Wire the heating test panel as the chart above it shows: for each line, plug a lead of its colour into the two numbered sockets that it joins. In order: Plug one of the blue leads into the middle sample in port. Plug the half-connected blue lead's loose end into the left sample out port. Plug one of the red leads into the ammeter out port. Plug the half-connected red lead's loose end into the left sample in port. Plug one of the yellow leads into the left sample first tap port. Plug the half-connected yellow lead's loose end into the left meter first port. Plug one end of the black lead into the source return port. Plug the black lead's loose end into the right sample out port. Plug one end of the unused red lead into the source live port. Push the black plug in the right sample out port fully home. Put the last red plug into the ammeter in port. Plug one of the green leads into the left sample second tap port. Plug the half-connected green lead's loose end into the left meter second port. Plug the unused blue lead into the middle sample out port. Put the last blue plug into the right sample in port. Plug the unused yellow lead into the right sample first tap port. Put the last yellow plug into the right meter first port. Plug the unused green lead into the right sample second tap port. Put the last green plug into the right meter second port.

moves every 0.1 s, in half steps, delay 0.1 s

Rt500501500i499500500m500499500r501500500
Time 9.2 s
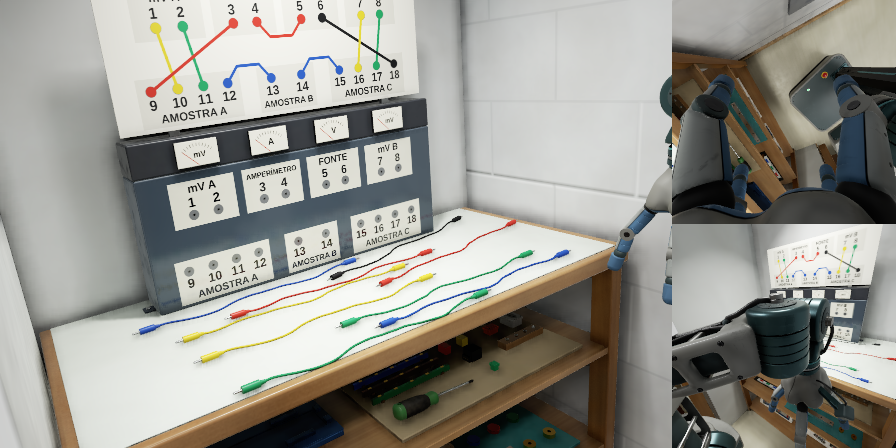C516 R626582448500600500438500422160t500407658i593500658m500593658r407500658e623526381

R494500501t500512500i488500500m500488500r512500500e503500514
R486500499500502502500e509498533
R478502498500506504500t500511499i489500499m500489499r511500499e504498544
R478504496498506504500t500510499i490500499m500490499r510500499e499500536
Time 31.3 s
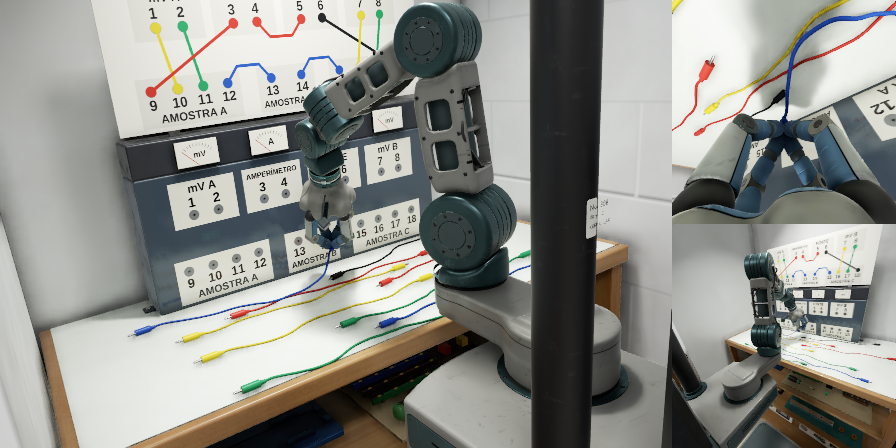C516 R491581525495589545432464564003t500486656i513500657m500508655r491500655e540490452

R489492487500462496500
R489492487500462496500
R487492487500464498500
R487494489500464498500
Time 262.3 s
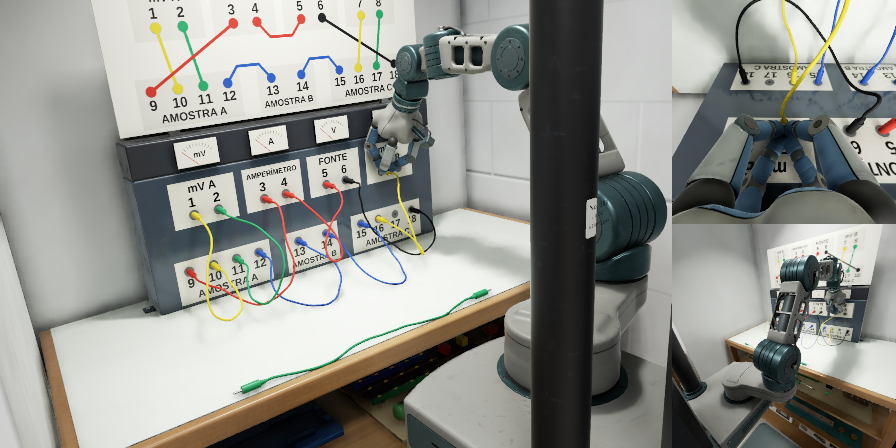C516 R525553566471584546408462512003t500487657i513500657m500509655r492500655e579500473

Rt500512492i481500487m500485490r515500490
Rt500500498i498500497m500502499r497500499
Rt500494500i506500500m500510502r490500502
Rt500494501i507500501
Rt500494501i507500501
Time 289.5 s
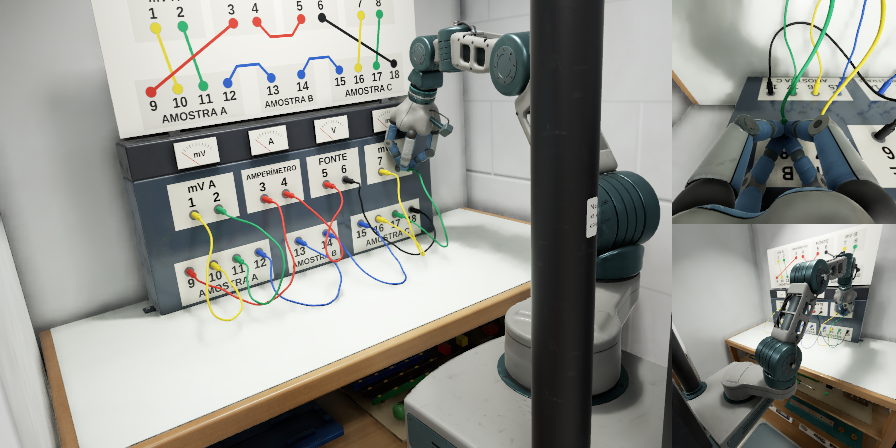C516 R537554571477590537406469516002t500487657i513500657m500509655r491500655e579503481

hold
hold
hold
R497500506509500505500
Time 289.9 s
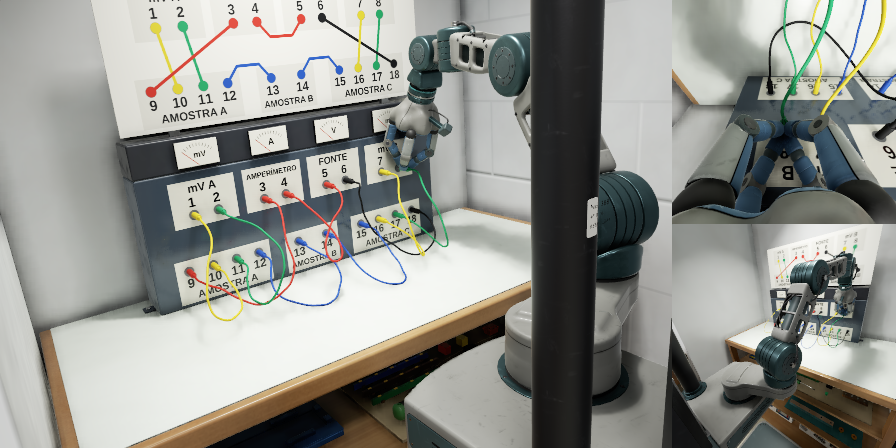C516 R537554571477590537406470517002t500487657i513500657m500509655r491500655e579503481

R495500509513500509500
R495498509515500509500
R493498511515500509500
R489498513
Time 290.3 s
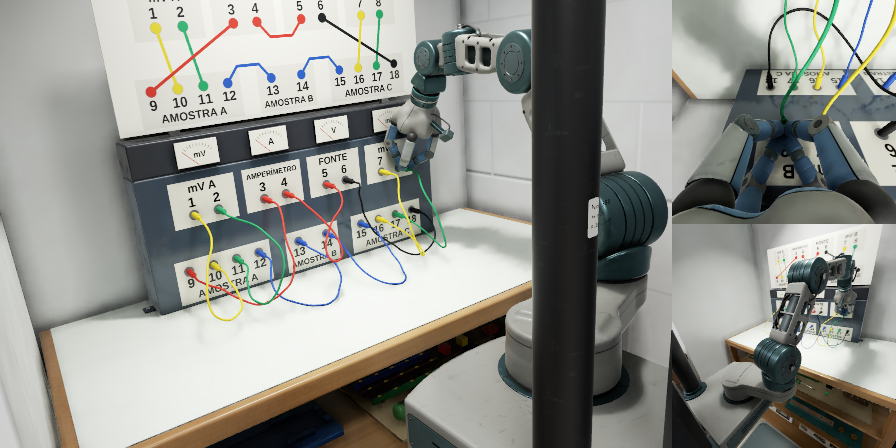C516 R537554572473586544408464514002t500487657i513500657m500509655r491500655e581502478

R488496517
R486498519
R488500517
R490498517504500502500
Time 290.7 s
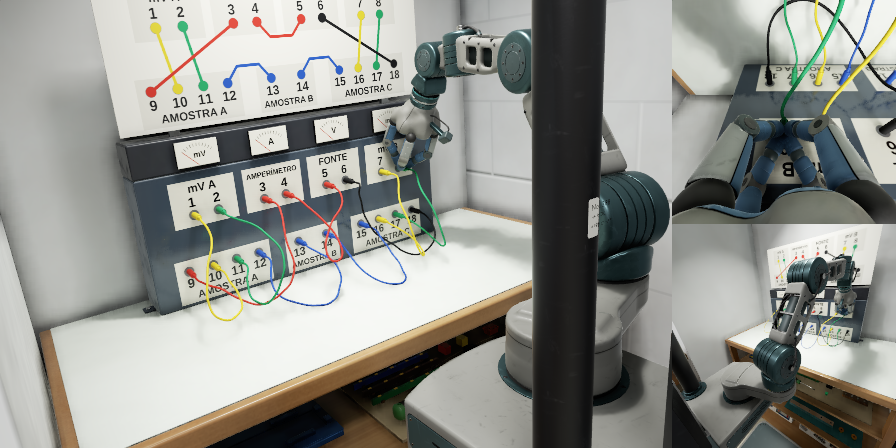C516 R536553573472585545408462513002t500487657i513500657m500508655r491500655e582502478

hold
R493498511
R498498502
R500498498
R502498496
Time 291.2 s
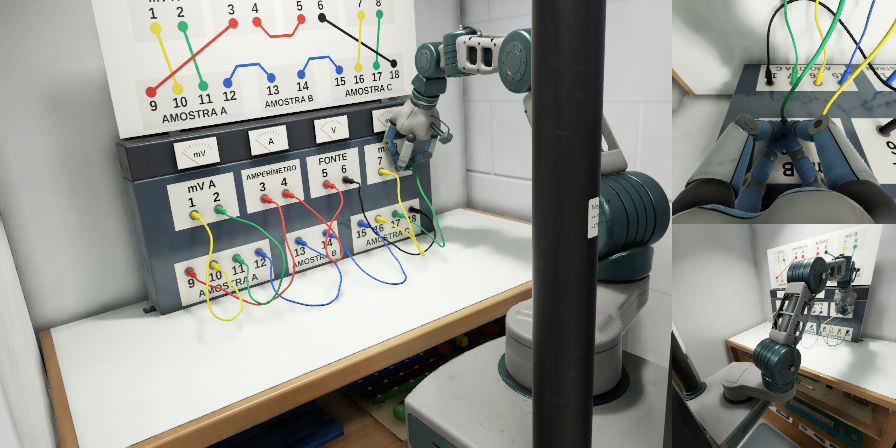C516 R536553573472584546408462513002t500487657i513500657m500508655r491500655e582501477

hold
R502500498
hold
R504498498
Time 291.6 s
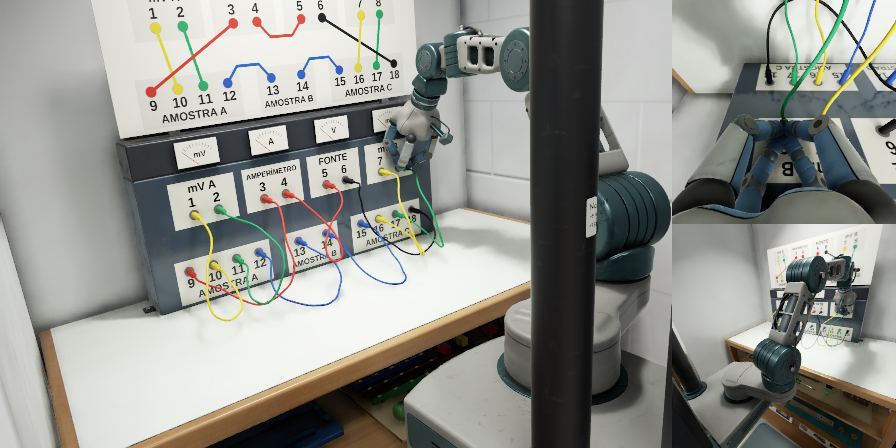C516 R536553573471584547409462513002t500487657i513500657m500508655r491500655e582501476

hold
Rt500521487i469500478m500474481r527500480
Rt500509494i484500490m500488492r512500492
Rt500497499i501500498m500505500r495500500
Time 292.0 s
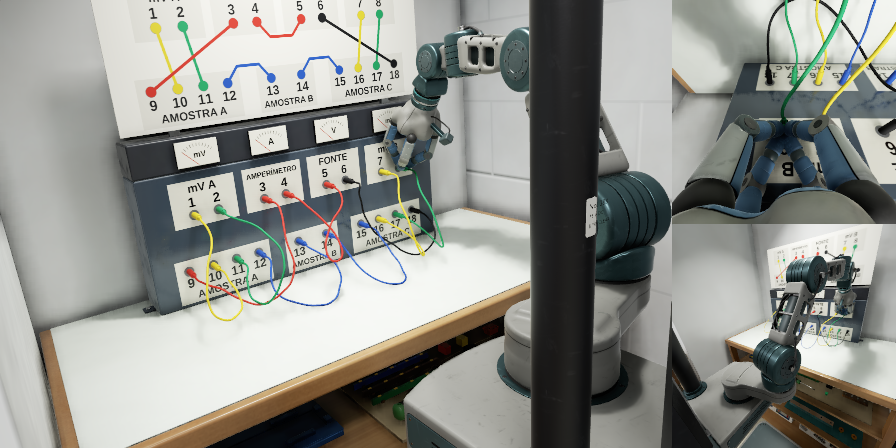C516 R536553573471584547409461512002t500487657i513500657m500509655r491500656e583501476

Rt500494500i506500500m500510502r490500502
R502500498t500493501i507500501
Rt500494502i507500502r493500502
Rt500498501i505500501m500505502r494500502
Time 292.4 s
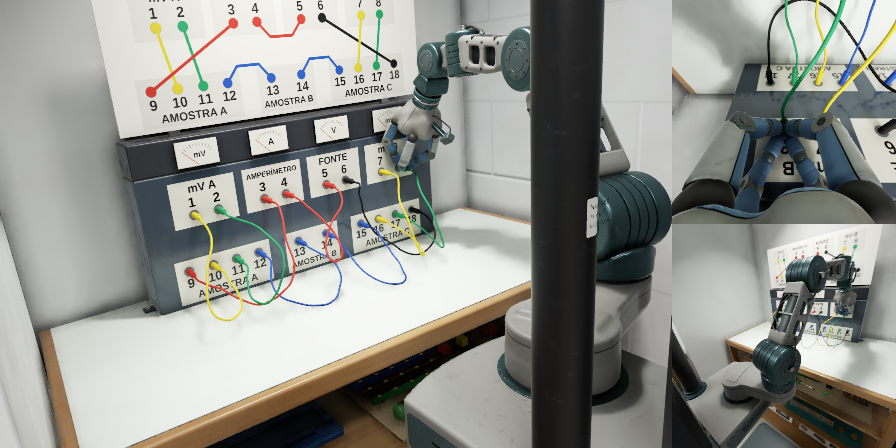C516 R536553572471584547409462513014t500482657i517500657m500515656r485500656e583501476

Rt500501500i502500500m500505502
R496500502i499500500m500506502r494500502
R496500502r493500502
Rm500507503
R498498500r493500503
R500494498m500507503r493500503
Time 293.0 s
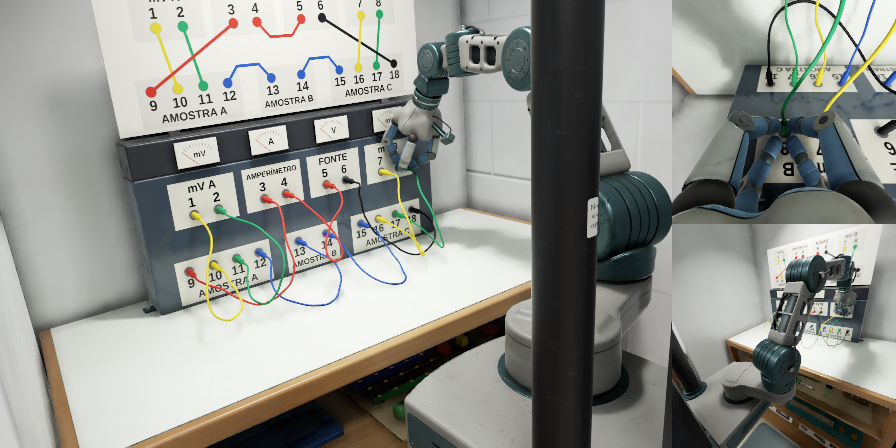C516 R537553572471584546409462513017t500481657i520500658m500517656r483500656e583501475

R503488492m500507503r493500503
R506484481t500499500i501500500m500507502r493500502
R513482465498500500500t500497500i503500500m500507501r493500501
R519482450498500498500t500499500i501500500m500499499r501500499
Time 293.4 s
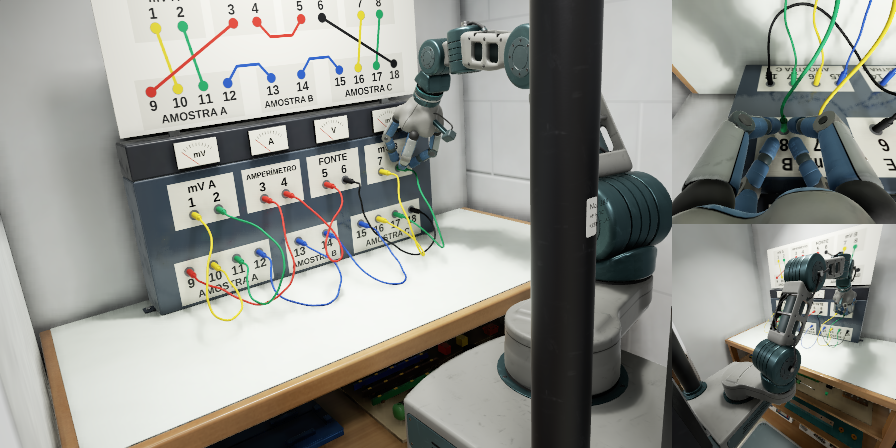C516 R537551570471584547409462513023t500481657i520500658m500523659r477500659e584499473

R524486439498500498500t500495500i505500500m500501498r500500498
R527490429496500498500t500498500i501500500m500497499r503500499
R529494423496500498500t500493500i506500500m500504499r496500499
R529494421496500498500t500498500i502500500m500501500r499500500
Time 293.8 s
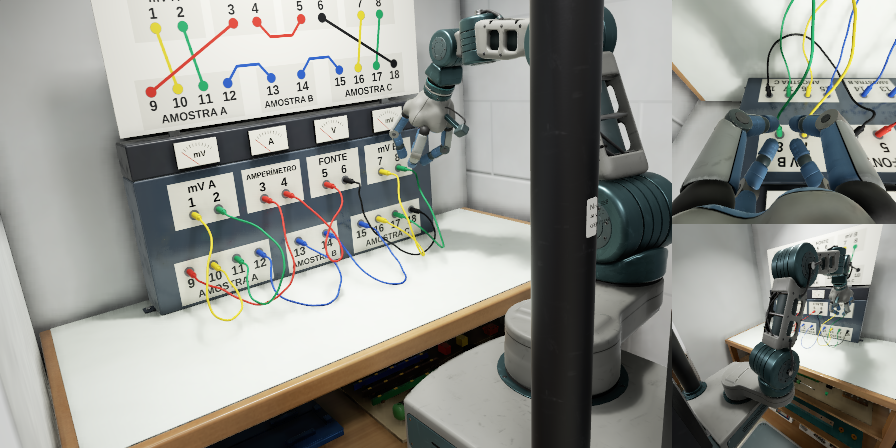C516 R542548557472585545408462513029t500477657i523500658m500524658r476500658e589495462

R529494419496500498500t500493500i508500500m500507500r493500500
R529496419496500498500t500498500i503500500m500502500r498500500
R529496419494500497500t500493500i508500500m500507500r492500500
R529496419t500498500i502500500m500502500r498500500
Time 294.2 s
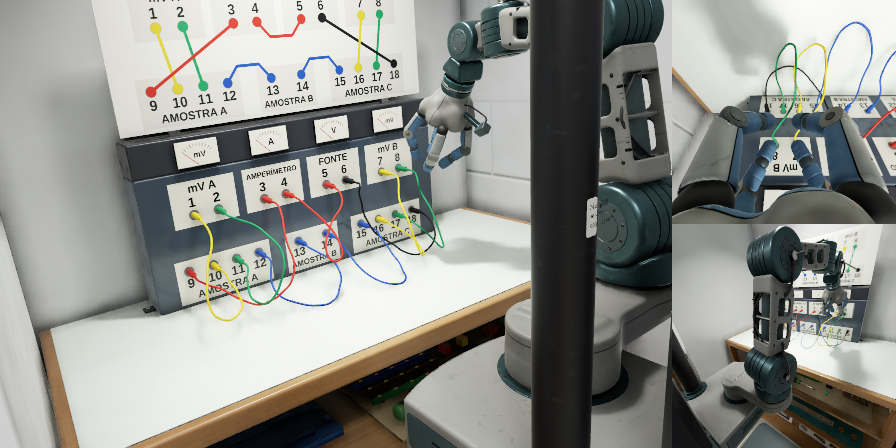C516 R549547540473586544408464514039t500471657i529500658m500529658r471500658e596491446

R527496421496498498500t500493500i508500500m500508500r492500500
R527496423496498498500t500498500i502500500m500502500r498500500
R522496432494500499500t500492500i508500500m500508500r492500500
R519496444t500498500i502500500m500502500r498500500
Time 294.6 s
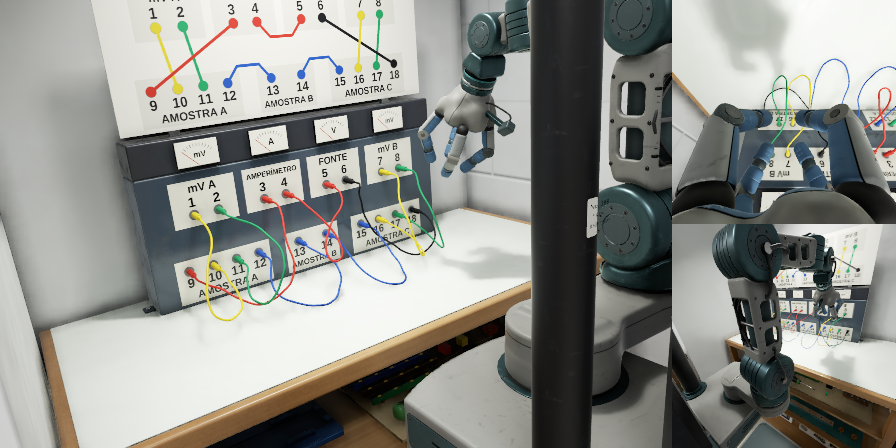C516 R555546523474587542407465515050t500465658i534500658m500534658r466500658e603490431

R514498460496500498500t500492500i508500500m500508500r492500500
R510498473t500495500
R505500486
hold
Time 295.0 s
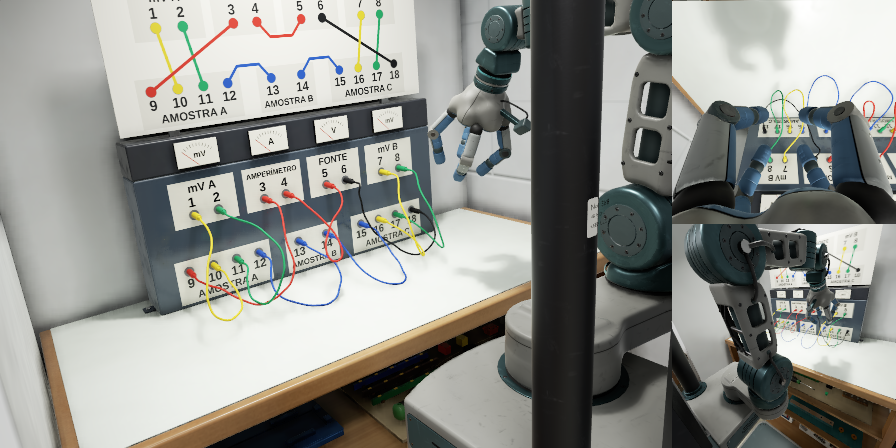C516 R558546513475588540407466516063t500459658i541500658m500540658r459500658e607490423

hold
hold
hold
hold
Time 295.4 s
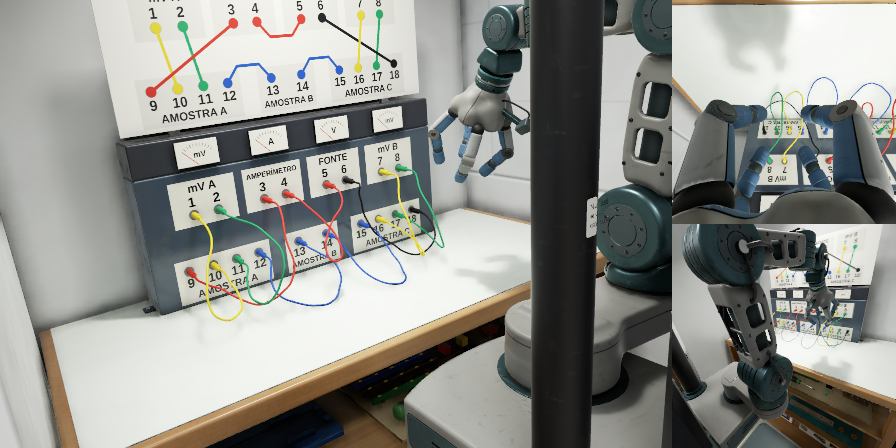C516 R559546513475588540407467516066t500457658i543500658m500543658r457500658e607490422

hold
hold
hold
hold
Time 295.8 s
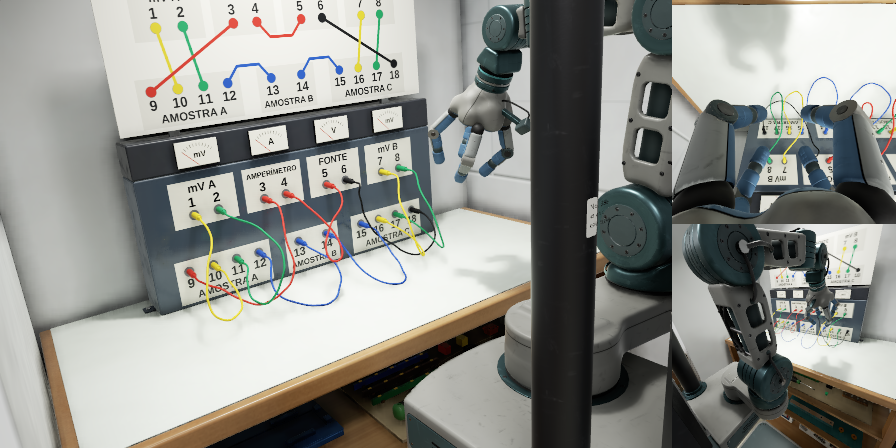C516 R559546513475588540407467516067t500457658i543500658m500543658r457500658e607490423

hold
hold
hold
hold
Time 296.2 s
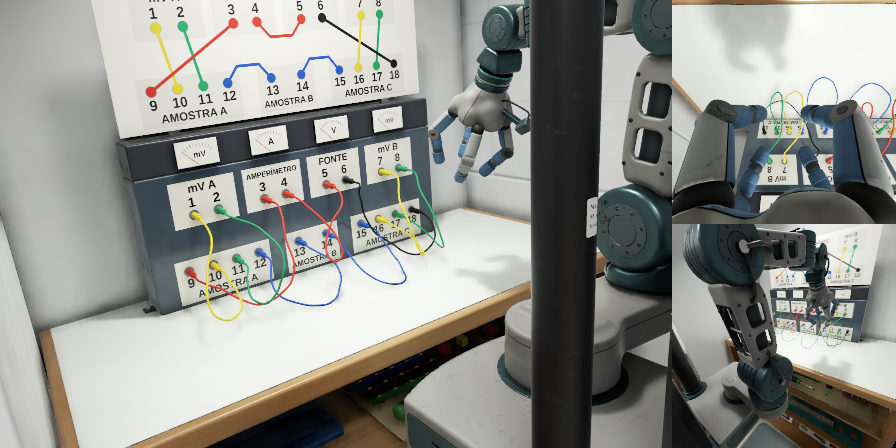C516 R559546513475588540407467516067t500457658i543500658m500543658r457500658e607490423

done
